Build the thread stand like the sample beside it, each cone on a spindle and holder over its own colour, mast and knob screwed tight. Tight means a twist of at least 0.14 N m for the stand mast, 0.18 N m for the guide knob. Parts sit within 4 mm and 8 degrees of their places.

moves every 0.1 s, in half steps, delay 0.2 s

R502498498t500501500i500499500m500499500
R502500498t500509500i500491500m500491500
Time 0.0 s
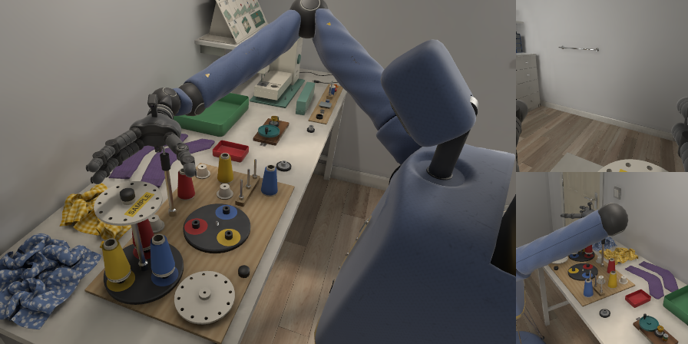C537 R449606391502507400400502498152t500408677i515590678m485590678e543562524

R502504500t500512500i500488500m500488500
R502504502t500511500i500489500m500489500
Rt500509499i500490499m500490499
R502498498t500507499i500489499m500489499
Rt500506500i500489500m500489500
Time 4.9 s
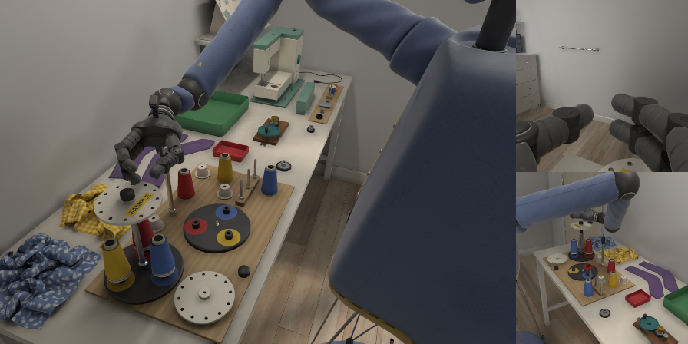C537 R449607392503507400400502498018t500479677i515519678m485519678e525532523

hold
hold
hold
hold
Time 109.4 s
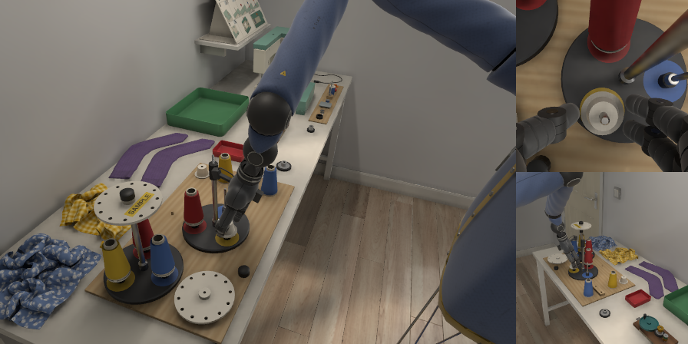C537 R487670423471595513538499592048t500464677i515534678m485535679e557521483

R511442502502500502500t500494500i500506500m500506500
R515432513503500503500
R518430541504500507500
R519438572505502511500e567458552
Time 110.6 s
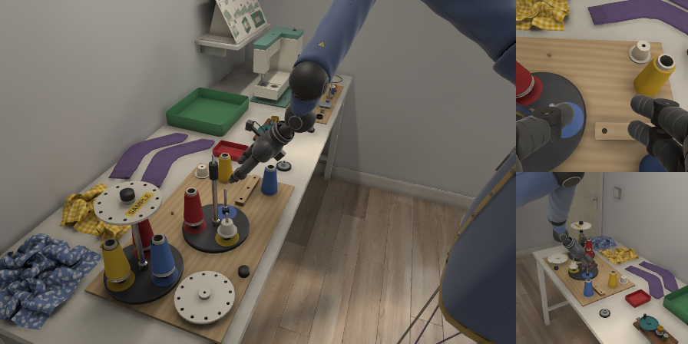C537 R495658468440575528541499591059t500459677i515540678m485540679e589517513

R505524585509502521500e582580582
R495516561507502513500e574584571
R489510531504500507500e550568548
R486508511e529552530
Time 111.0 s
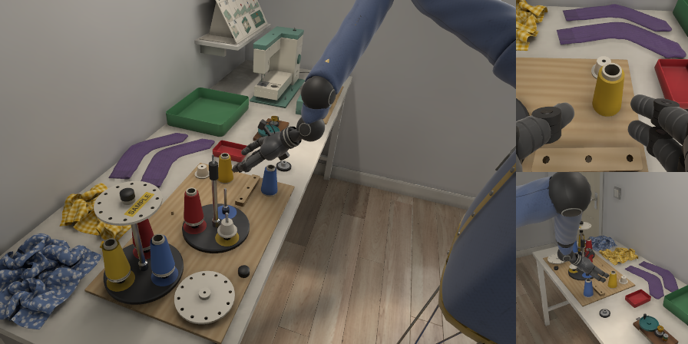C537 R497663486431564533543500590059t500459677i515540678m485540679e601528526

hold
R497498497
R499496496
hold
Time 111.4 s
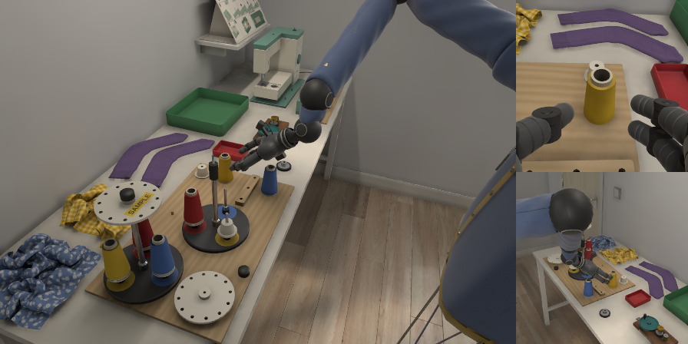C537 R495665489429562533542500591059t500459677i515540678m485540679e607538532

hold
hold
R490504500e511532514
R477510505e519556522
R468518512e520572524
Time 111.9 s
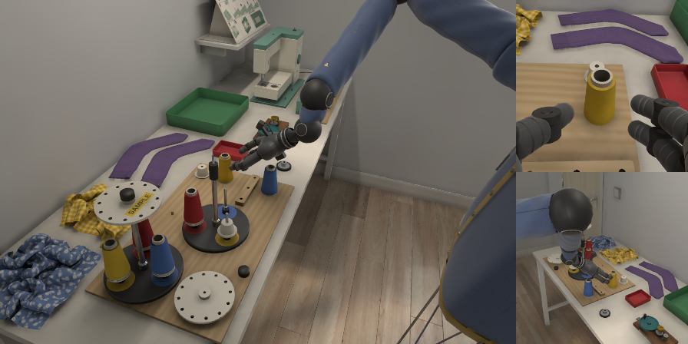C537 R495665489429562533542500591059t500459677i515540678m485540679e608540533

R464518512500500500500e515568519
R464516512e507550511
R467514510t500505500i500495500m500495500
R475510508t500512500i500488500m500487500
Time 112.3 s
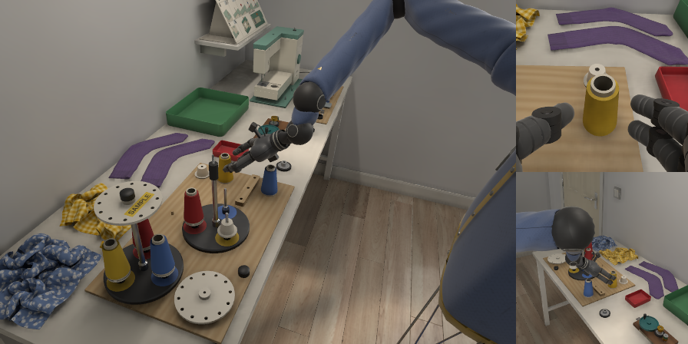C537 R488669492430563533543500591059t500459677i515540678m485540679e609552536

R484506504t500512500i500488500
R494502501t500508500i500493500m500492500
Rt500503499i500497499m500497499
Rt500506498i500497499m500495498
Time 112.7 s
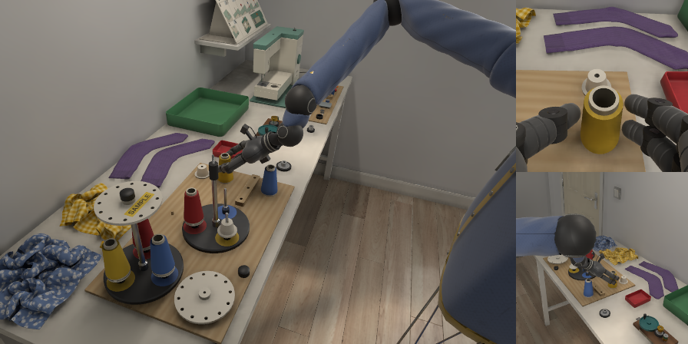C537 R483671494430563533542500591041t500468677i515531678m485531679e608554536

Rt500510497i500494498m500492497
hold
Rt500510497i500494498m500491498
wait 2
R501486496i500494499
R505474493
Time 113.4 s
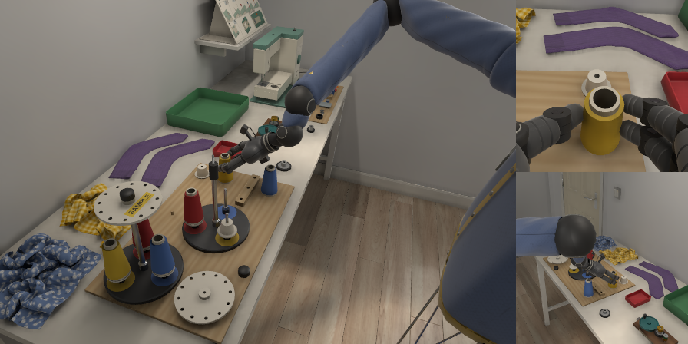C537 R483671494429563533542500591036t500470676i515528677m485530678e608554536

R515462478
R530454460
R541446437500498500500e494464491
R547442417
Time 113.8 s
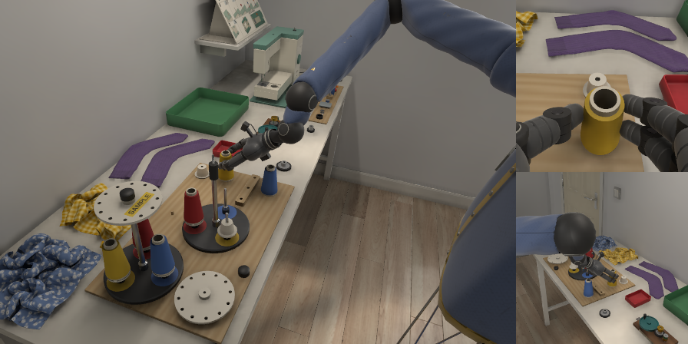C537 R484668492429563533542500591036t500470676i515528678m485530678e609552536

R547442403
R540444396500500498500e434448454
R530448390500498498500e411438432
R519452387
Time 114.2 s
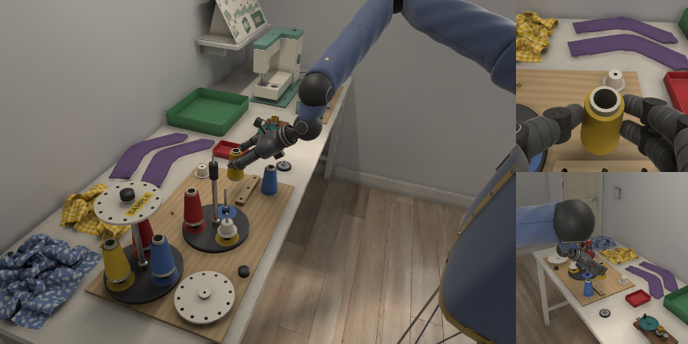C537 R495655474429562532541501591036t500470676i515528678m485530678e600540529

R508456383
R495460382502500498500
R483464383e391448381
R474470385500498500500e405458382
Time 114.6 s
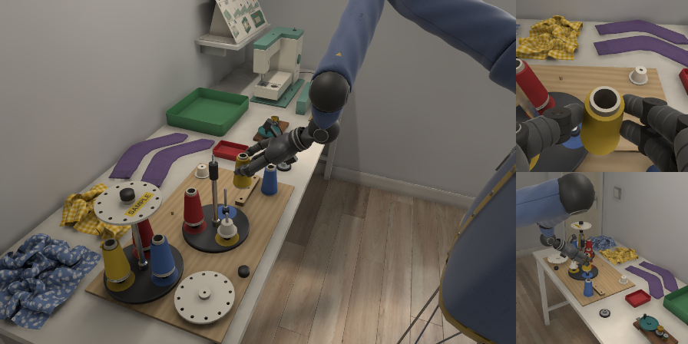C537 R498647455428563530540501592036t500470676i515528678m485530678e584530516

R464478395e422450383
R461486410e437444385
R467494436e457448403
R481506461e476460432
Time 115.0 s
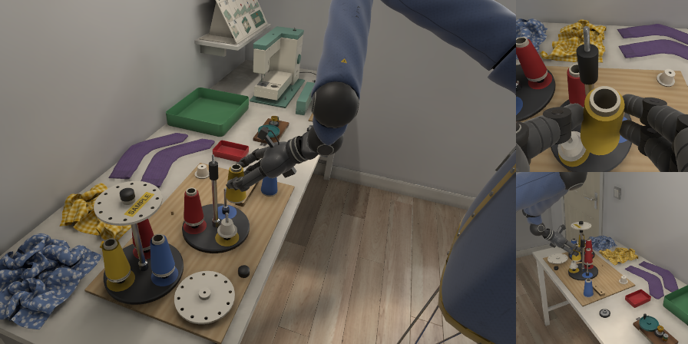C537 R492641430428563530539501592036t500470676i515528678m485530678e560516484

R492512483e488484466
R499510494e494502493
R500506498e499508506
R502502498
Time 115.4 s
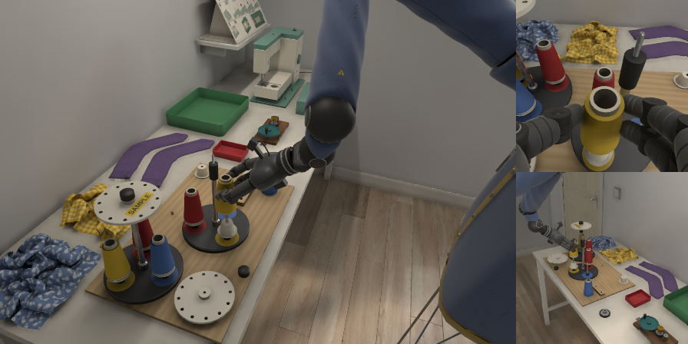C537 R488642423428563530539501592036t500470676i515528678m485530678e556511473

hold
hold
R501514496502500498500
R503534497
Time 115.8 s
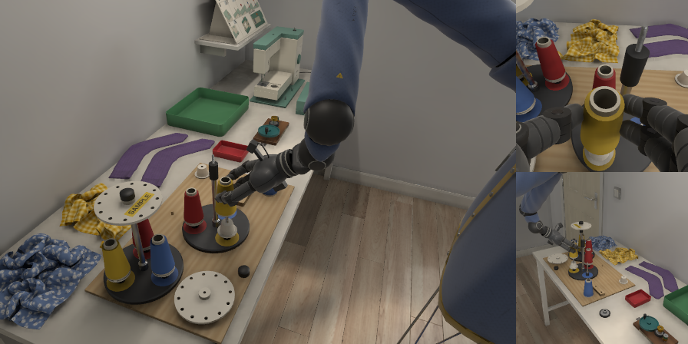C537 R488643423428563530539501592036t500470676i515528678m485530678e556511472

R503552497504500499500
R503558497
R501552494
R503542495
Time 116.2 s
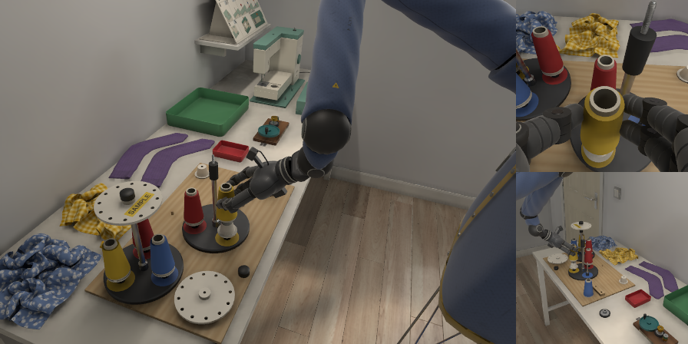C537 R488650423429563530539499592036t500470676i515528678m485530678e553516471

R503528497
R502518498t500507498i500495498m500493498
R500508498t500502500i500498500m500498500
Rt500499500i500501500m500501500
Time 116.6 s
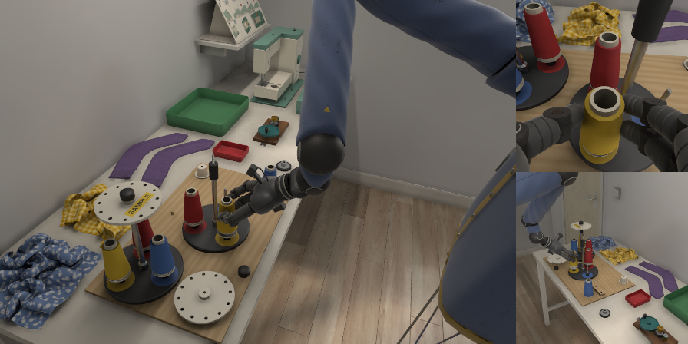C537 R488659423429563531539499592036t500470676i515528678m485530678e548524469

Rt500498500i500502500m500502500
Rt500497500i500504500m500504500
Rt500496500i500505500m500504500
Rt500492500i500509500m500508500
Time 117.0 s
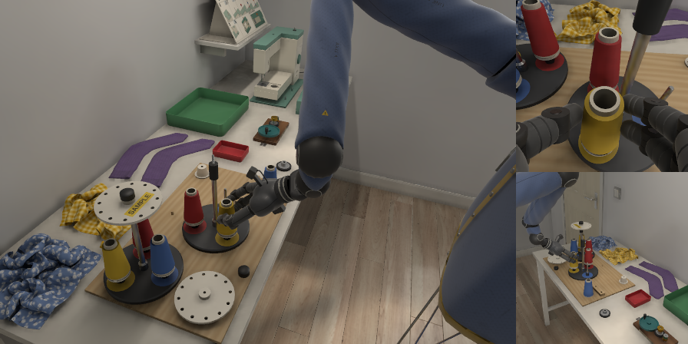C537 R488661423429563531539499592041t500468677i515530678m485532678e548525469

Ri500508500
hold
hold
Rt500499500
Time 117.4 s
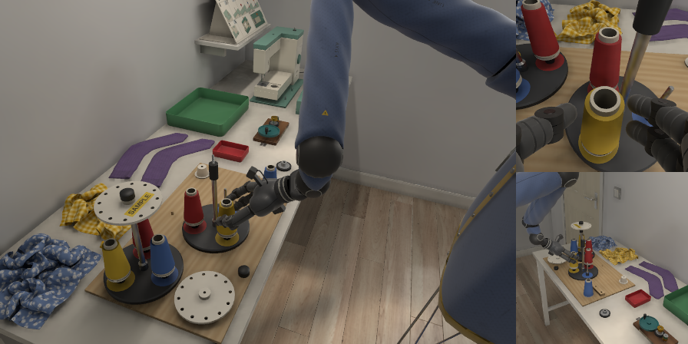C537 R488661423429563531539499592056t500460677i515538678m485539678e548525469

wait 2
R514490491
R529482485t500504500i500496500m500495500e498482484
R542478484t500503500i500498500m500497500e499472480
R550478493502498500500t500506499i500496499m500495499e503476487
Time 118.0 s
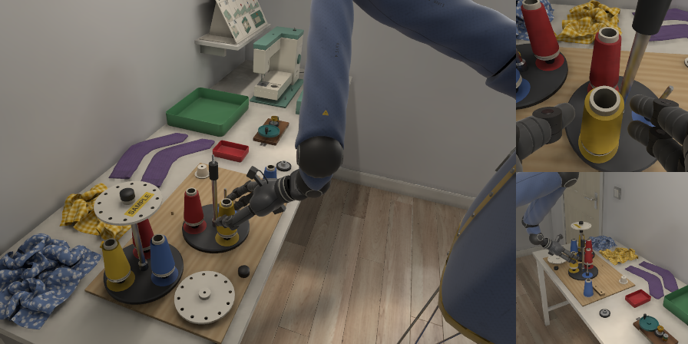C537 R490660422429563531539499592057t500459677i515539678m485540678e547523467

R553484519503496497500t500501500i500499500m500498500e516484517
R552494546505496497500t500504499i500496499m500496499e527488545
R539504573505492497500t500500501i500499500m500499500e548486575
R524512587507490496500t500503500i500498500m500498500e569498613
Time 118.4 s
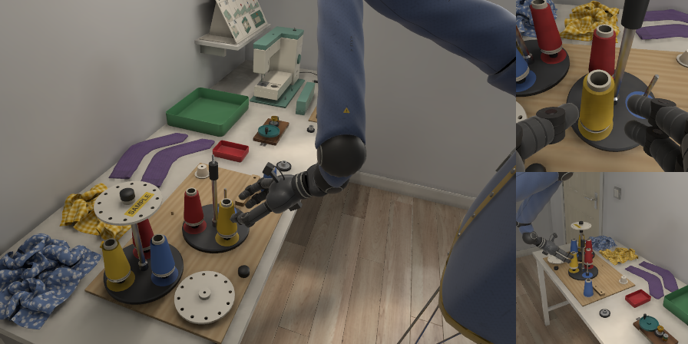C537 R500656423429563530537497593049t500464676i515536678m485535678e550518468

R508512590507490496500t500499501i500500501m500500501e588514644
R495512585507490494500t500499500
R482508582507490494500m500501500
R472510582507488494500
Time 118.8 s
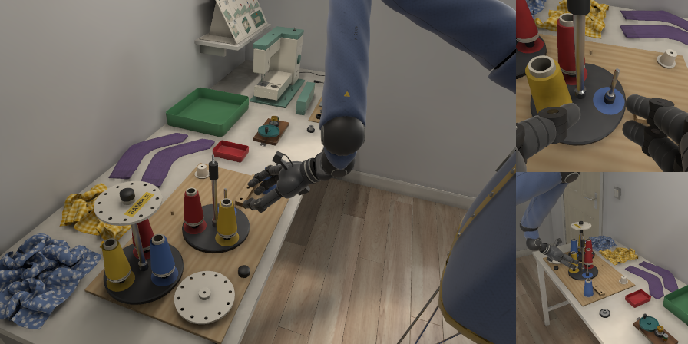C537 R504659441428564528530492595047t500465677i515534678m485534678e565520492

R459510591507488496500e616532621
R449510598507488496500e604528597
R437508601507488496500e592526579
R431508600505488497500
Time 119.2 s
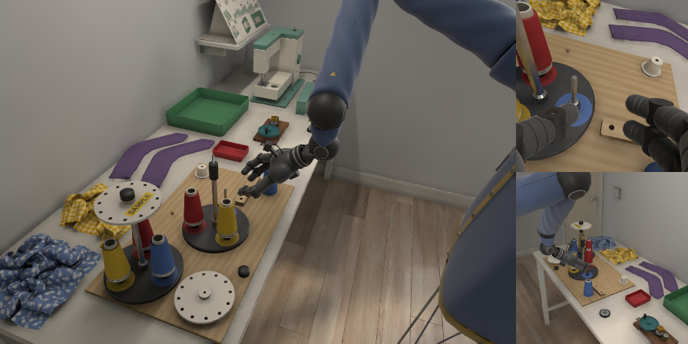C537 R499661457429565527524486596048t500464677i515534678m485535678e581524510

R424506599506490499500e581568576
R422508598504492499500e583612584
R425512595502494500500e564600563
R433510583502494500500e529554528
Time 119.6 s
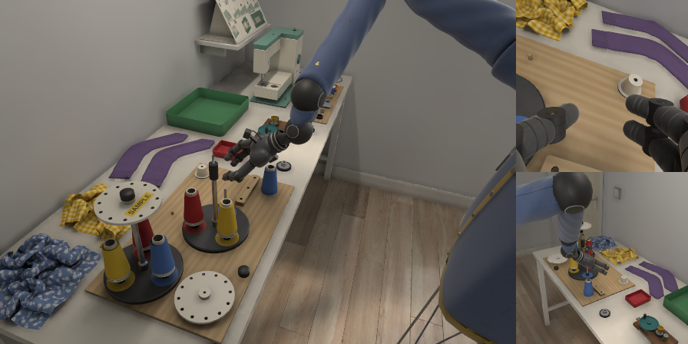C537 R485664479429565525516480597048t500464677i515534678m485535678e597531524

R445510556
R462510531502496500500
R478510513
R488508503
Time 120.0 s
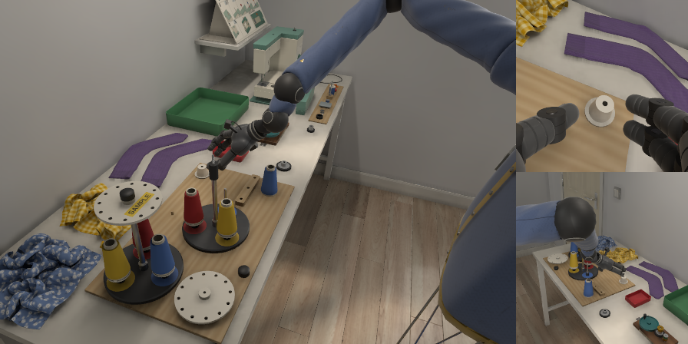C537 R470667497429566524512479597048t500464677i515534678m485535678e604545532

R495506497
hold
hold
hold
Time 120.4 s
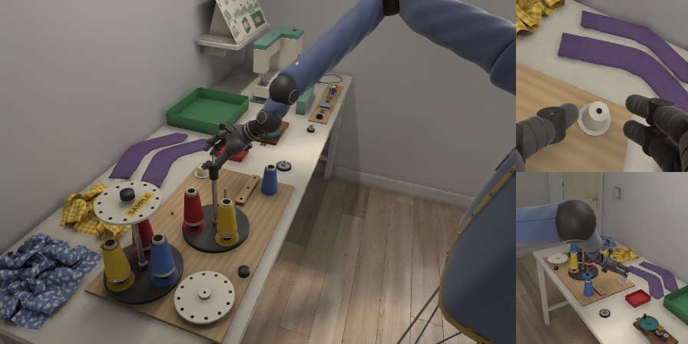C537 R468669499429566523511478597048t500464677i515534678m485535678e603546532

hold
R494506499
R486518501
R480528503502502502500
R479530505
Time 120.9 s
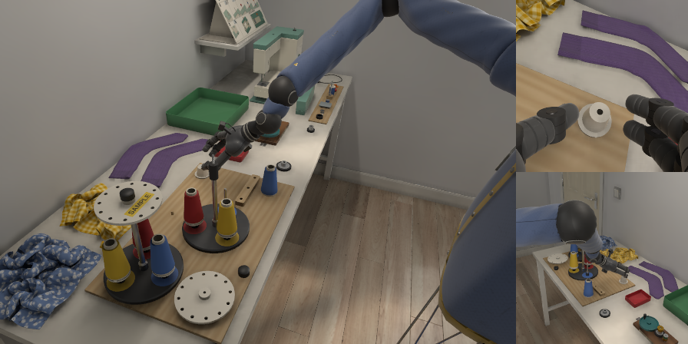C537 R467671499429566523511478597048t500464677i515534678m485535678e601548532

R481532504
R482528504t500504500i500495500m500496500
R488520503t500512500i500488500m500488500
R494512499t500512500i500488500m500488500
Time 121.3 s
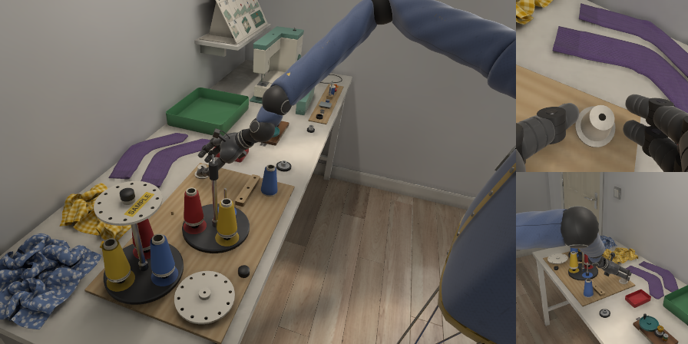C537 R462678500428565525512477597047t500464677i515534678m485534678e597553530

R496504499t500504500i500498500m500497500
Rt500504499i500496499m500497499
Rt500507497i500494498m500494498
Rt500513496i500489497m500489497
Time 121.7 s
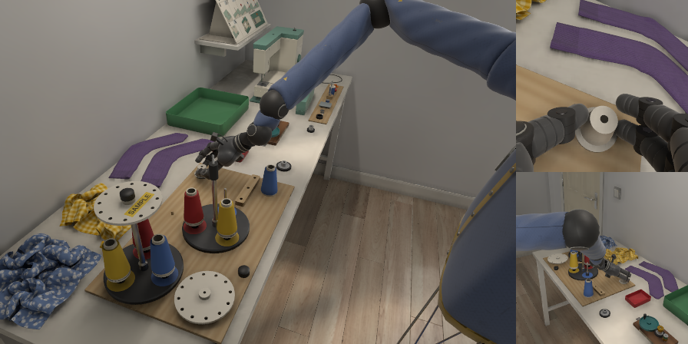C537 R461680501428565525512477597030t500474677i515525678m485526678e596554530

hold
Rt500509497
Rt500508498m500488497
Ri500498500
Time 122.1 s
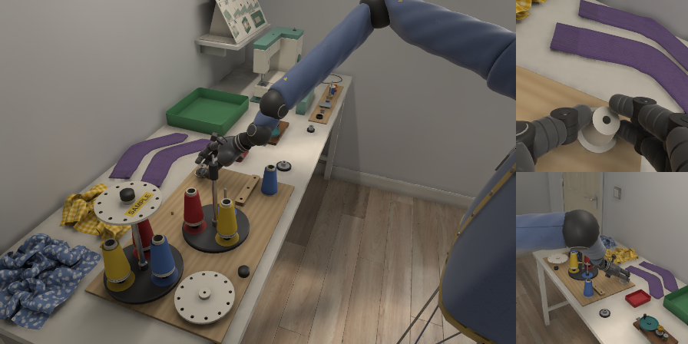C537 R461680501428565525512477597019t500478675i515515675m485526678e596554530

R502496498
R502486498
R505476493t500509497i500499500m500486496
R514464478500496500500
R524458460500494500500
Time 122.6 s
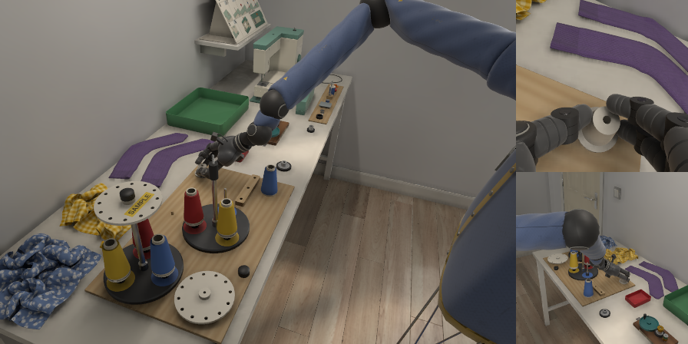C537 R461679501428565525512477597019t500478676i515513675m485526678e597553530

R533448439502490500500t500507498m500487496
R540440423502486500500i500501500m500488497e516456500
R540436415502482500500e516452498
R537434411502480500500t500507498e516450496
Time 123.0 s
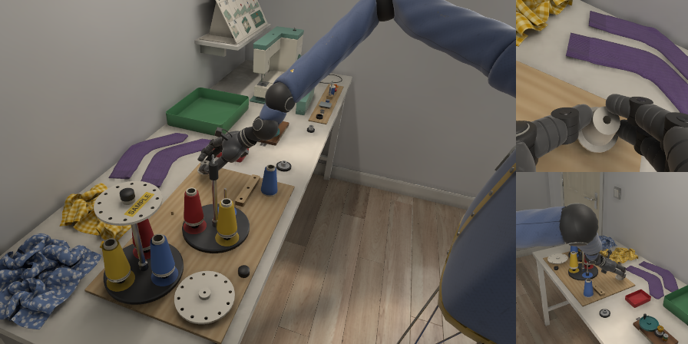C537 R467670491427565521507477597018t500478676i515513675m485525678e600546531

R535438410502480498500t500506498e511460495
R534444408503480497500i500501501e504460491
R535450404502482500500m500489497e497462486
R537458401502484500500e488468482
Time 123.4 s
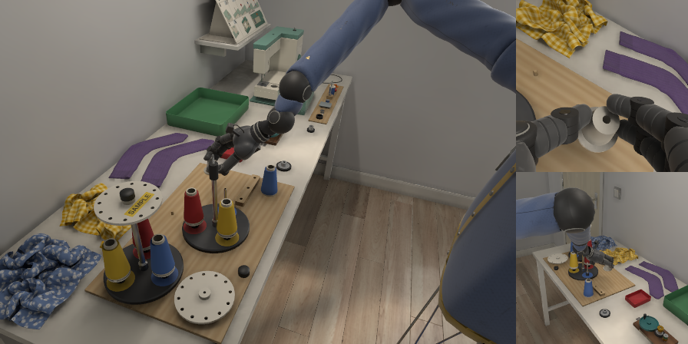C537 R474659475425565513495476597019t500478676i515514675m485525679e602538530

R536470408502488498500t500505498m500490497
R533482419502492498500i500501500
R522496444500494500500t500505499m500491497
R513506466m500490497
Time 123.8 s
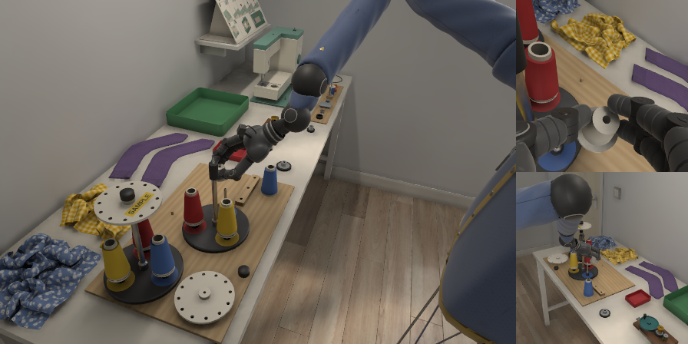C537 R482650454425566505484474595020t500478676i515515676m485525679e598529525

R505512487m500489497
R501510496
R500506498
Rm500491498
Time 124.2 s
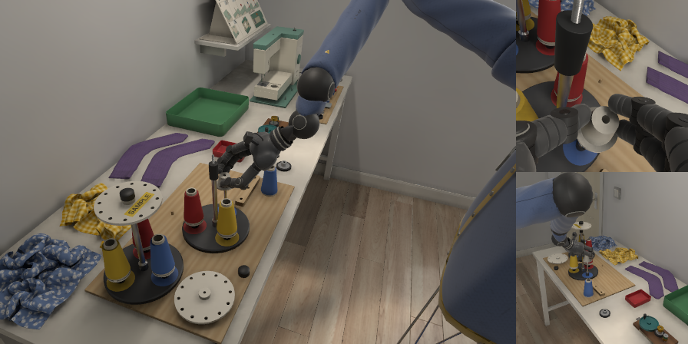C537 R484652448424565504482474595021t500477677i515516676m485525678e596531524

hold
Rt500505498
R502498498i500501500m500492497
R502502498t500504499m500492498
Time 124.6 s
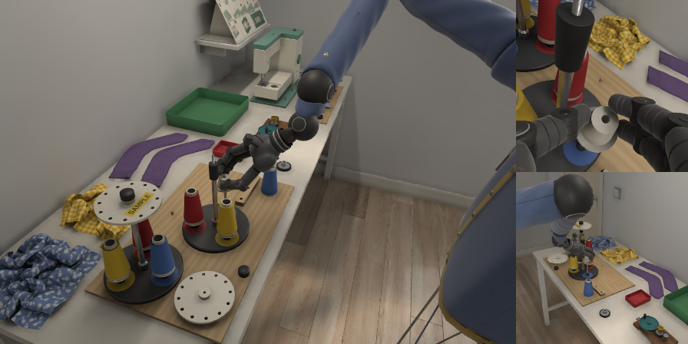C537 R484652448424565504482474595021t500477677i515516676m485525679e596531524

R502504500i500501501
R502504500498500500500t500505498m500491497
R502504500t500506498i500499500
R502506498m500492497
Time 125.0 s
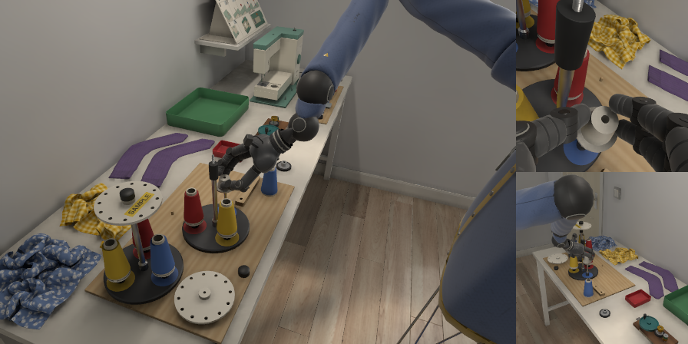C537 R484653448424565504482474595022t500476677i515517677m485524679e597532525

R501506496t500505499i500500499
R501506496
R502506498
Rt500506498e500500500
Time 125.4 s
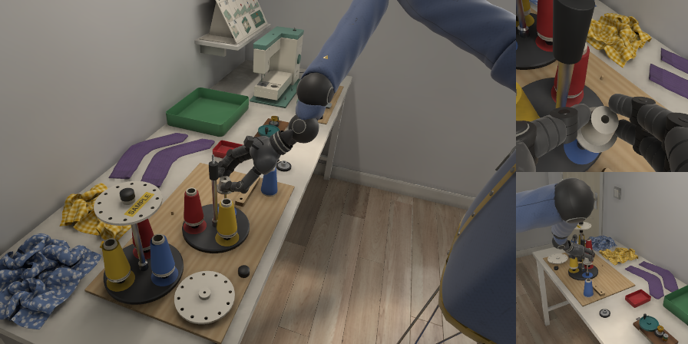C537 R485655448424565503482475595021t500477677i515516677m485524678e597534526

Ri500499501
R499496496
Ri500499500m500491498
hold
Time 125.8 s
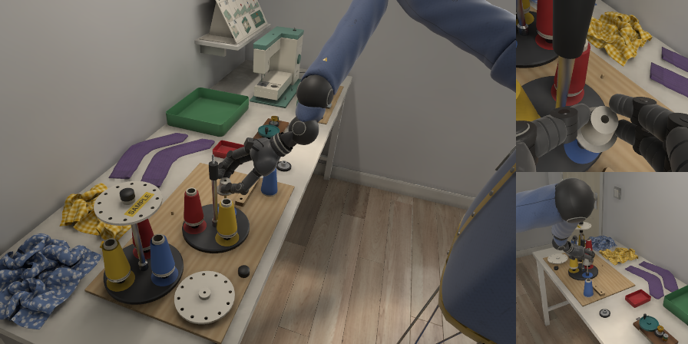C537 R485656449424565503482475595021t500477677i515517676m485524678e596534525

Rm500492498
R502504498t500504499i500501501
R502518498m500493498
R502536498
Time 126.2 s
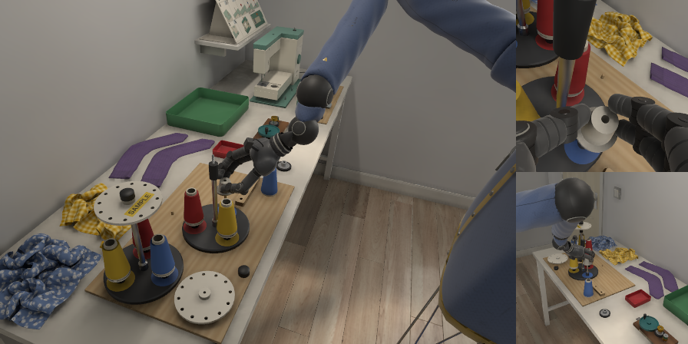C537 R485656448424565503482475595021t500477677i515516676m485525679e596534525

R499548496i500501500
R501550496t500503499i500501500m500494498
R502540498i500502500
R502528498
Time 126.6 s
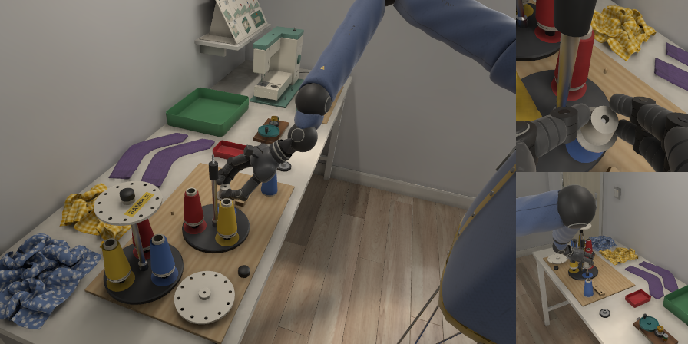C537 R485663448424565503482475595022t500476677i515517678m485525679e595540526

R502518498i500501500
R502510498t500502499m500497499
Rt500501500i500499500m500500501
Rt500499500i500501500m500502500
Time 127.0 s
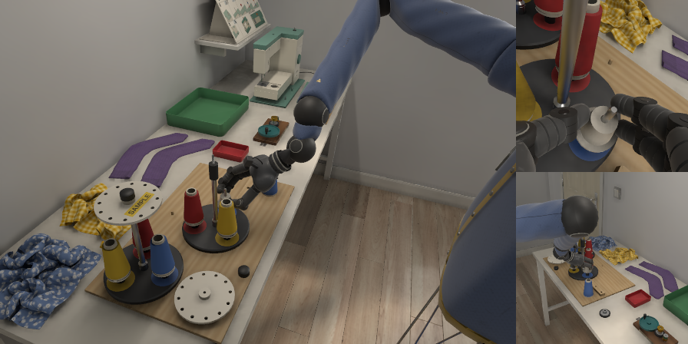C537 R485670448424565503482475595023t500476677i515518678m485524679e593547527

R499498496t500497500i500503500m500503500
Rt500496500i500504500m500504499
Rt500492499i500511500m500507499
Rt500491499i500513500m500508499
